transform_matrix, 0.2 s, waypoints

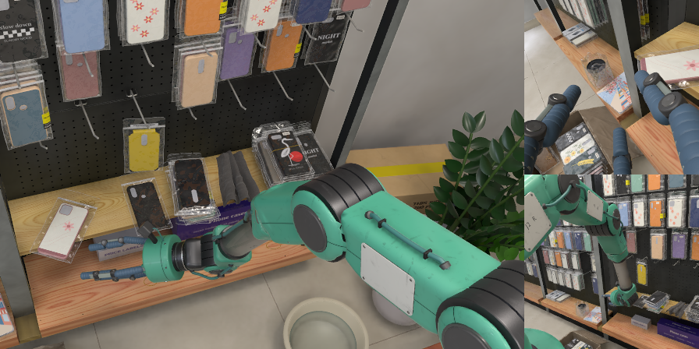R 852 434 76, 36 83 -42, 89 -17 42, 70. Camera 101 517 1383, 54 -32 -78, -35 -93 15
matrix: -0.278 0.891 0.359 0.852 0.523 -0.173 0.834 0.434 0.805 0.420 -0.418 0.076; gripper: 0.070

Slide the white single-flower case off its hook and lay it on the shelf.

matrix: -0.281 0.894 0.348 0.833 0.519 -0.164 0.839 0.433 0.807 0.416 -0.418 0.092
